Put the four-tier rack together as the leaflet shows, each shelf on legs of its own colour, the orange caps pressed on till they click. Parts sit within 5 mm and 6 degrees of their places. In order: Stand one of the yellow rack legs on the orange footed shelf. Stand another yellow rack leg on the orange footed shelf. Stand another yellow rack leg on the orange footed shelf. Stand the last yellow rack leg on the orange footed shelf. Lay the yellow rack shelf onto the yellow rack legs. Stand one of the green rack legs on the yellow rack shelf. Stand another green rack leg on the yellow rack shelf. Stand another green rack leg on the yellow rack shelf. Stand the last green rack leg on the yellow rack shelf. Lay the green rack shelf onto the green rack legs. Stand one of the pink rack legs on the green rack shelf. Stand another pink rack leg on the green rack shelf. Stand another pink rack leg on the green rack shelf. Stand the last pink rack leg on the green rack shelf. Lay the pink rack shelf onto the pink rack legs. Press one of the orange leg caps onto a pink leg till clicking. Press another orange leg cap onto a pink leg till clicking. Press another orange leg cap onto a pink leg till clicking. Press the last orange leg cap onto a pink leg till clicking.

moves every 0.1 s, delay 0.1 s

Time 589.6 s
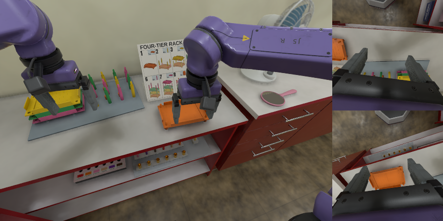C547 R522586322500600500402500482094e599531288 L438576321500600500402500482094e395527249 E490546

hold
R500498500 L500498500
R500493500e500493500 L500493500e500493500
R500485500e500485500 L500485500e500485500
R500477500e500477500 L500476500e500477500
R500470499e500473499 L500470499e501472499
R500467499e499471499 L500467499e502471499
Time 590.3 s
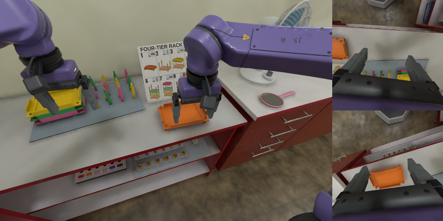C547 R522586322500600500402500482094e599530288 L438576321500600500402500482094e395525249 E490546

R500469500e500472499 L500469500e501472499
R500472500e500473500 L500472500e501473500
R500474500e500474500 L500474500e500474500
R500475500e500474500 L500475500e500474500
R500475500e500474500 L500475500e500474500
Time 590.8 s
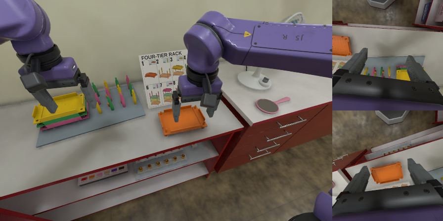C547 R522584322500600500402500482094e598531288 L438574321500600500402500482094e396526248 E490546

R500475500e500474500 L500475500e500474500
R500474500e500474500 L500475500e500474500
R500475500e500474500 L500475500e500475500
R500477500e501475501 L500477500e499476501
R500482500e501478502 L500481500e497478501
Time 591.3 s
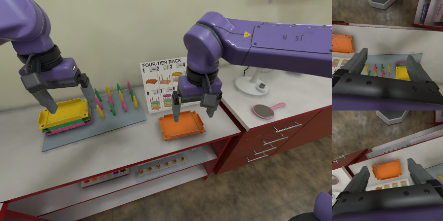C547 R522585322500600500402500482094e598531288 L438574321500600500402500482094e396526248 E490546

R500489500e501485502
hold
hold
hold
hold
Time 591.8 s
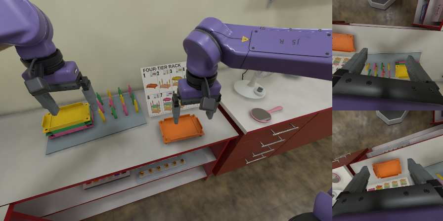C547 R522587322500600500402500482094e599532288 L438576321500600500402500482094e395527249 E490546

hold
B503500496
B513500484
B528499466
R502502505 L502502506 B542498450
B550497441
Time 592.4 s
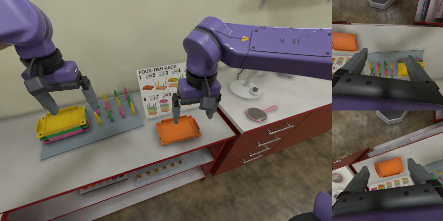C547 R522586323500600501402500482094e599532291 L438576321500600501402500482094e395527252 E490546

B552497439
B548498444
B539498455
B526499469
L499497493 B511500486
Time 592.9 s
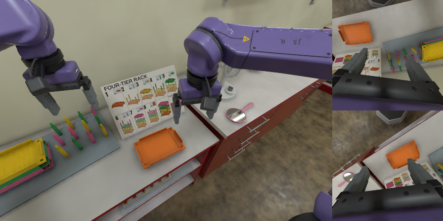C547 R522587321500600499402500482094e599532286 L439577320500600499402500482094e395527247 E490546

R498498495 B501500487
B499500472
R500498497 B499500453
L504500502 B500500443
B500500440
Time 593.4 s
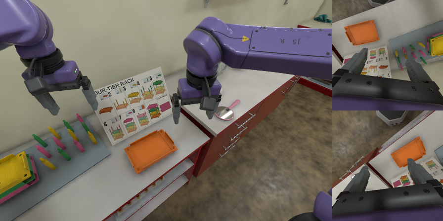C547 R522586322500600500402500482094e600532290 L439576321500600501402500482094e396527250 E490546

B500500446
B500500459
B500500478
R497499498 L496499498
R497500501 L496500500
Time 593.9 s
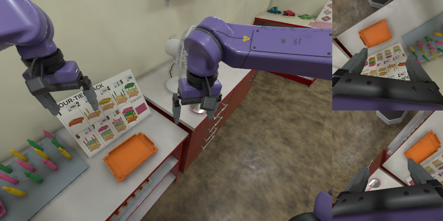C547 R522586322500600500402500482094e598532288 L438576321500600500402500482094e395527249 E490546

hold
hold
hold
hold
hold
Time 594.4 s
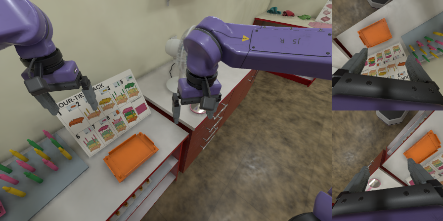C547 R522586322500600500402500482094e599532288 L438576321500600500402500482094e395527249 E490546

hold
hold
hold
hold
E503500
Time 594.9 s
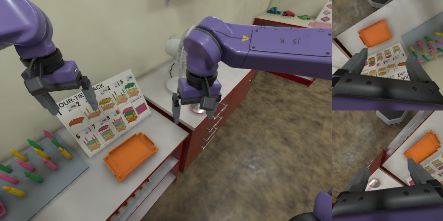C547 R522586322500600500402500482094e599532288 L438576321500600500402500482094e395527249 E490546

E521503
E551507
E584511
E607513
E612514
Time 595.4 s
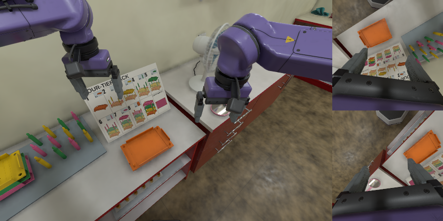C548 R537586317500600500400500499094e607531271 L455576331500600500400500499094e400526267 E500548

E596512
E564508
hold
hold
hold
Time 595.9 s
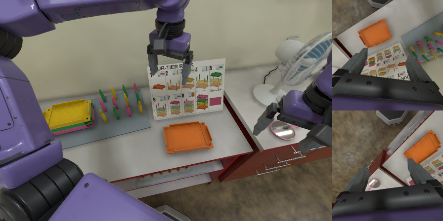C552 R573585293500600500410500544094e615530220 L505574342500600500410500544094e427525309 E526551

hold
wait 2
R503500498500502500500 L495505504
R506500497500506500500 L489511510500499500500
R513500494500511500500 L478522520500498500500
R518500491500516500500 L469531529500497500500
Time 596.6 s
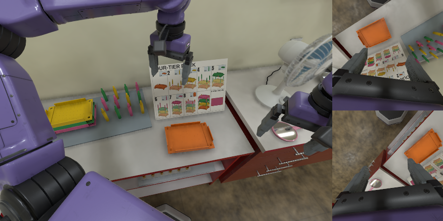C552 R574585292500600500412500547094e615530219 L504576343500600500410500544094e427526311 E527551

R523500489500519500500 L463539535500496500500e474527511
R525500488500521500500 L460542537500496500460e474531511
R526500488500522500500 L459543537500496500460e475531510
R526500487500522500500 L459543538500496500460e478530508
R525499487500522500500 L459542538501496500484e480529506
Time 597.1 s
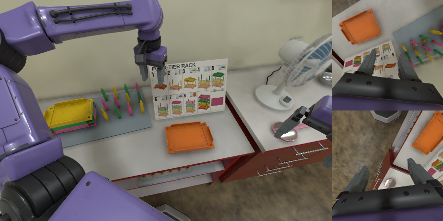C552 R584585287499600501430499571094e618533211 L488593358500600500408501539043e417537314 E527551

R524500488500520499500 L459542538501496501500e483527505
R519500491499516499500 L459542538501496501500e486526505
R513500494499511499500 L458543538500496501500e488525505
R507500497499507500500 L458543539500496500500
L458543539501496500500
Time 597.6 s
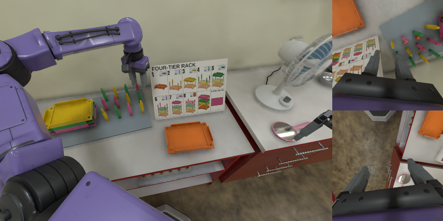C552 R593585283500600500449500586094e621537204 L470611374500600499406500533039e410548317 E527551

L459543539501496500500
L459542538501496500500
L460541538501496500500
L462539536501496500500e508518511
L469532529e508516510
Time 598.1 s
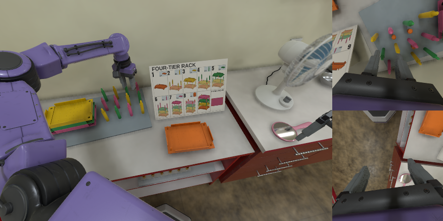C552 R593585283500600500451500587094e621537204 L453630391500600499404500528039e410557320 E527551

L478523521501498500500e506513507
L488513512
L495505506
hold
R501500499
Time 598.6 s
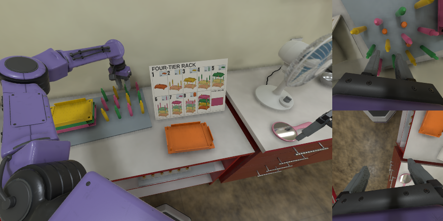C552 R593585283500600500451500587094e621537204 L445638397500600500403500526039e412562323 E527551

hold
hold
L500507500
L500516500
L500532500
L500545501
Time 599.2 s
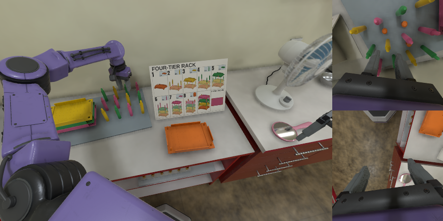C552 R593585283500600500451500587094e621537204 L445639398500600500403500526039e413562324 E527551

L500550501
L500547501
L500536500501500500500e507515506
L500524499e503513504
L500512499
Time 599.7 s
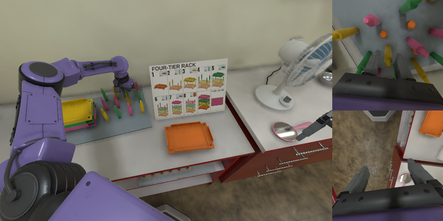C552 R593585283500600500451500587094e621537204 L445658398500600500403500526039e417568327 E527551

hold
hold
L500500500500500500462
L500500500
hold
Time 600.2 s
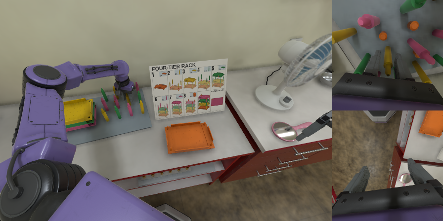C552 R593585283500600500451500587094e621537204 L445661398500600500403500526036e417570327 E527551

hold
L500499500
L500493500
L500484500
L501470499
L505458496
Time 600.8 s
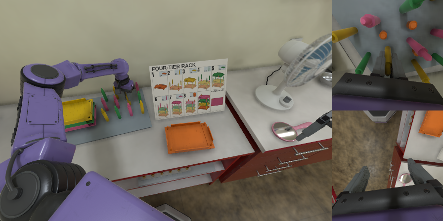C552 R593585283500600500451500587094e621537204 L445658398500600500403500526017e416569327 E527551

L516450490500502500500
L528448482500504500500
L539451475499505501500e495479492
L547457470499506501500e500481495
L553469467499507500500e505483498
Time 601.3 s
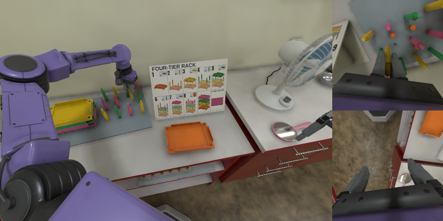C552 R593585283500600500451500587094e621537204 L455638392500600501404500530017e412560323 E527551

L557482464499508500500e511485502
L559494463499508500500e517487505
L561502462500508500500e522489508
R500500500 L561508462500508500500e526490509
L561510462500508500500e531493511
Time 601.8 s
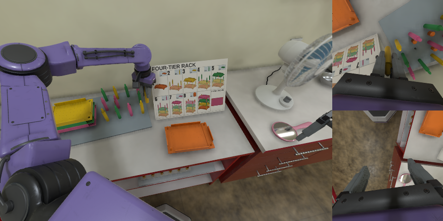C552 R593585283500600500451500587094e621537204 L477632379499600501408499539017e417554324 E527551

L560511462499508499500
L560511462499509499500
L560512462500509499500e541495510
L560511462500508499500e544497509
L561511461500508499500e547500507
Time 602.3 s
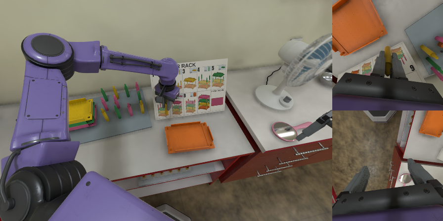C552 R593585283500600500451500587094e621537204 L502637363499600500413499550017e433551329 E527551

L560511462500508499500e550501505
L560512462500508499500e552502502
L560511462500508499500e553505500
L560511462500508499500e554508497
L561511462500508499500e555511494
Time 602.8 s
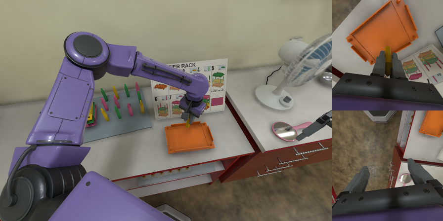C552 R593585283500600500451500587094e621537204 L531642345499600501421499561017e454551331 E527551

L560511463500508499500e555513491
L557511465500508499500e552513488
L546509471500507499500e542512488
L533507479e530509490
L519503489e517506494
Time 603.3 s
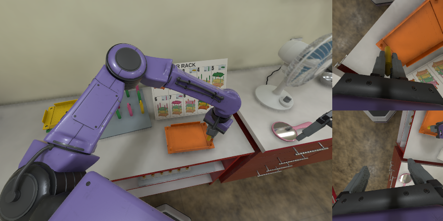C552 R593585283500600500451500587094e620537204 L553647331500600500428499569017e476556327 E527551

hold
L502500499500501500500
hold
hold
L500500500500500500500
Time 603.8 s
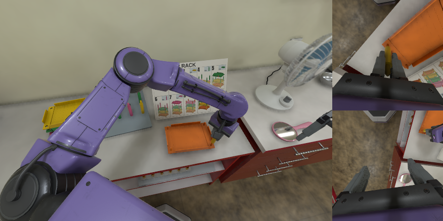C552 R593585283500600500451500587094e621537204 L557647329500600500429500570017e481557325 E527551

L500503500
L500508500
L500515501
L500520501
L500521500
L500520500
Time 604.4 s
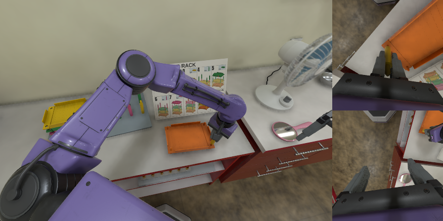C552 R593585283500600500451500587094e621537204 L557651329500600500429500570017e482559325 E527551

L500515500
L500509500
hold
hold
hold
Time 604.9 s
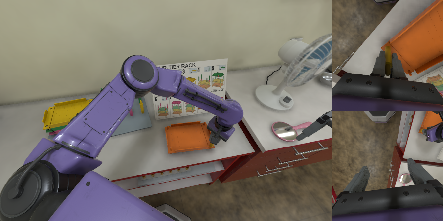C552 R593585283500600500451500587094e621537204 L557656329500600501429500570017e483562325 E527551

hold
L500503500500500500521
hold
hold
hold
L499495500e497500502
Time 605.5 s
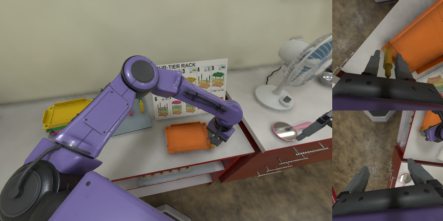C552 R593585283500600500451500587094e621537204 L557657329500600501429500570038e483563325 E527551

L499487500e495496502
L500474500e493488501
L500458500e491478499
L496447501e487470498
L489442502e479468499
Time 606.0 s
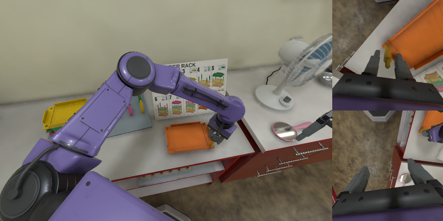C552 R593585283500600500451500587094e621537204 L557650329500600501429500570038e481559325 E527551

L474453507
L457472512
L444490517e447487511
L437500519e442493511
L435504519e440498509
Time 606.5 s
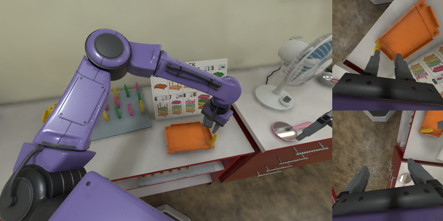C552 R593585283500600500451500587094e621537204 L545633333501600501429500570038e466548327 E527551

L434505519499500501500e440500505
L434506518e439503501
L434506518e439505497
L434506518e439508493
L434506519e440511490
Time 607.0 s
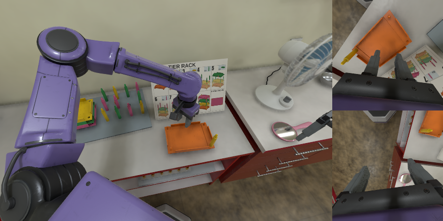C552 R593585283500600500451500587094e621537204 L521635340501600501429500570038e440548329 E527551

L434506519e441513486
L434506519e442517483
L435506518e444520479
L434506518e447524476
L434506519e448527472
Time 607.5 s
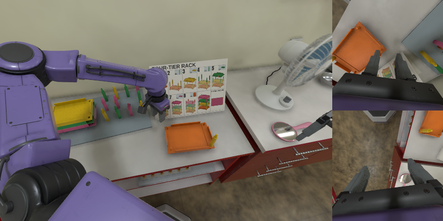C552 R593585283500600500451500587094e621537204 L490637349501600500429500570038e415554323 E527551

L434506519
L434506519
L435507518
L435507518
L435506519
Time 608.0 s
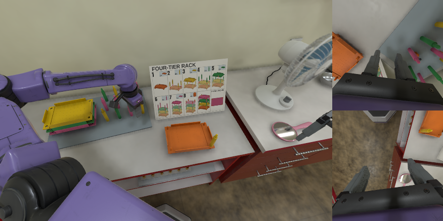C552 R593585283500600500451500587094e621537204 L466639356501600500429501570038e395567310 E527551

L434506519
L434506519
L434506518
L436507518
L444506516
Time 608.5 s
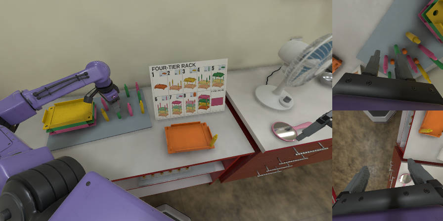C552 R593585283500600500451500587094e621537204 L436641365501600500429501570038e386582297 E527551

L457505512
L472504507
L485502503
hold
hold
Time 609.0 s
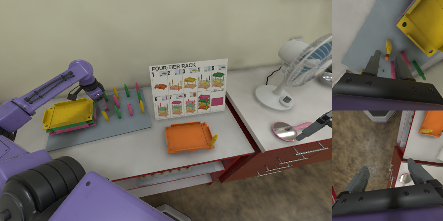C552 R593585283500600500451500587094e621537204 L419643369500600500429500570038e384586293 E527551

hold
L499506500
L499513500
L499526500
L499536499
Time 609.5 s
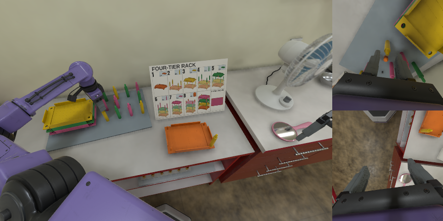C552 R593585283500600500451500587094e621537204 L418646369500600500429500570038e384586293 E527551

L499539499
L499535499
L499526500
L500517500
L500509500
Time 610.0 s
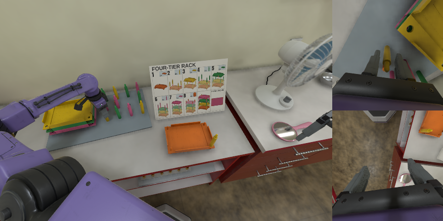C552 R593585283500600500451500587094e621537204 L418660369500600500429500570038e385585295 E527551

hold
L500501500
L500500500500500500462
hold
L500500500
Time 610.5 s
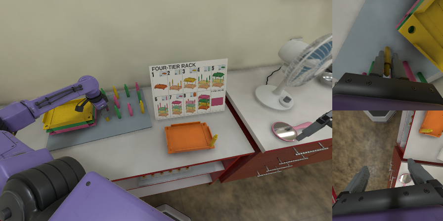C552 R593585283500600500451500587094e621537204 L418661369500600500429500570017e385584295 E527551

hold
L500499500
L500494500
L500485500
L501472500
L504460500
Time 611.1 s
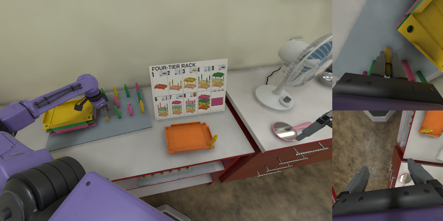C552 R593585283500600500451500587094e621537204 L418658369500600500429500570017e385585295 E527551

L514450499
L525445498
L538447497
L548455496
L557471495
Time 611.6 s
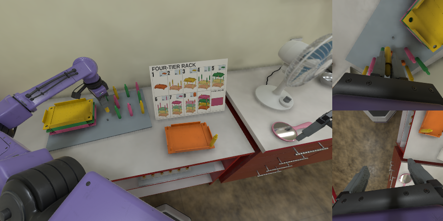C552 R593585283500600500451500587094e621537204 L427638369500600501429500570017e385584295 E527551

L564487494
L567500493
L569506494
L569508494
L569509494
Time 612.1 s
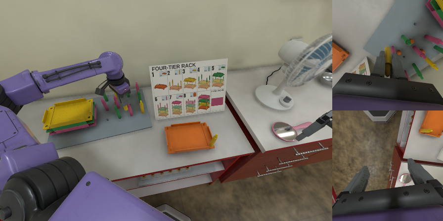C552 R593585283500600500451500587094e621537204 L454634367499600500429499570017e393569308 E527551

L569509494
L569510493e548478531
L569510494e551484529
L569510494e555488527
L570509494e558491524
